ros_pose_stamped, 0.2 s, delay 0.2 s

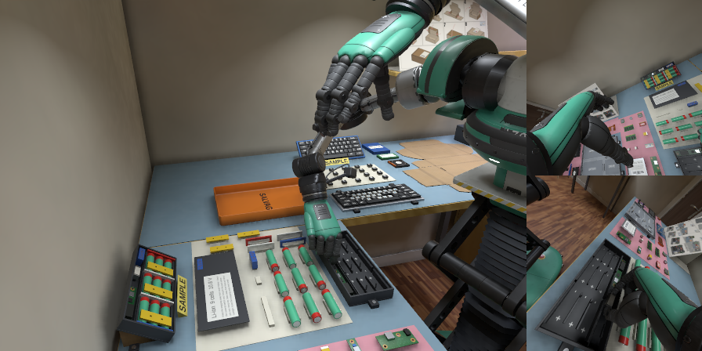R 418 -179 20, -5 -4 -100, 25 97 -5, 16, tips 16 26 124, 15 68 125, 6 45 65, -10 42 58, -22 41 52. L 519 -9 408, 0 0 -100, -100 0 0, 96, tips 15 12 123, 21 -106 124, 4 -106 125, -13 -107 122, -28 -104 102. Base. Camera 833 347 531, -39 -82 -41, -90 44 -3
right_pose: {position: {x: 0.4177, y: -0.1793, z: 0.0198}, orientation: {x: -0.126, y: -0.992, z: 0.021, w: 0.022}}
right_gripper: {position: 0.0155}
right_thumb: {thumb_x: 0.0155, thumb_y: 0.0261, thumb_z: 0.1244}
right_index: {index_x: 0.0151, index_y: 0.0683, index_z: 0.1253}
right_middle: {middle_x: 0.0060, middle_y: 0.0451, middle_z: 0.0648}
right_ring: {ring_x: -0.0101, ring_y: 0.0423, ring_z: 0.0576}
right_little: {little_x: -0.0215, little_y: 0.0411, little_z: 0.0523}
left_pose: {position: {x: 0.5188, y: -0.0094, z: 0.4084}, orientation: {x: -0.707, y: 0.707, z: 0.000, w: 0.000}}
left_gripper: {position: 0.0960}
left_thumb: {thumb_x: 0.0150, thumb_y: 0.0120, thumb_z: 0.1231}
left_index: {index_x: 0.0211, index_y: -0.1057, index_z: 0.1242}
left_middle: {middle_x: 0.0040, middle_y: -0.1062, middle_z: 0.1253}
left_ring: {ring_x: -0.0126, ring_y: -0.1069, ring_z: 0.1215}
left_little: {little_x: -0.0281, little_y: -0.1044, little_z: 0.1022}
base: {forward: 0.0000, left: 0.0000, turn_left: 0.000}

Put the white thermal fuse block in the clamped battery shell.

right_pose: {position: {x: 0.4179, y: -0.1795, z: 0.0261}, orientation: {x: -0.126, y: -0.992, z: 0.021, w: 0.022}}
right_gripper: {position: 0.0197}
right_thumb: {thumb_x: 0.0155, thumb_y: 0.0236, thumb_z: 0.1244}
right_index: {index_x: 0.0152, index_y: 0.0708, index_z: 0.1253}
right_middle: {middle_x: 0.0060, middle_y: 0.0443, middle_z: 0.0655}
right_ring: {ring_x: -0.0104, ring_y: 0.0418, ring_z: 0.0573}
right_little: {little_x: -0.0212, little_y: 0.0411, little_z: 0.0522}
left_pose: {position: {x: 0.5188, y: -0.0094, z: 0.4082}, orientation: {x: -0.707, y: 0.707, z: 0.000, w: 0.000}}
base: {forward: 0.0001, left: -0.0001, turn_left: 0.000}
